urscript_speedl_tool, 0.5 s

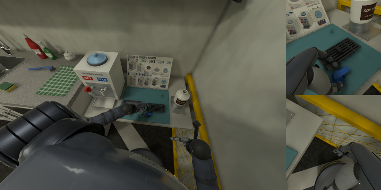R 222 643 121, -49 81 32, 85 53 -4, 96, tips 15 -12 123, 21 106 124, 4 106 125, -13 107 122, -28 104 102. L 35 707 334, 43 88 -19, -41 0 -91, 36, tips 15 -21 124, 24 -72 125, 6 -72 125, -10 -40 66, -22 -39 60. Base. Head 28 54. Camera 763, 0 81 59, 100 0 0

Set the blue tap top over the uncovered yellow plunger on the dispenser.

speedl(in_tool([0.000, 0.000, 0.000, 0.00, 0.00, 0.00]), a=5) # right
rq_move(0) # right
set_thumb([0.000, 0.000, 0.000]) # right
set_index([0.000, 0.000, 0.000]) # right
set_middle([0.000, 0.000, 0.000]) # right
set_ring([0.000, 0.000, 0.000]) # right
set_little([0.000, 0.000, 0.000]) # right
speedl(in_tool([-0.001, 0.000, 0.020, 0.00, 0.00, 0.00]), a=5) # left
rq_move(189) # left
set_thumb([0.000, -0.018, 0.000]) # left
set_index([0.000, 0.016, 0.000]) # left
set_middle([0.000, 0.016, 0.000]) # left
set_ring([0.000, 0.000, 0.000]) # left
set_little([0.000, 0.000, 0.000]) # left
set_base([0.000, 0.000, 0.000])
set_head([0.00, 0.00])
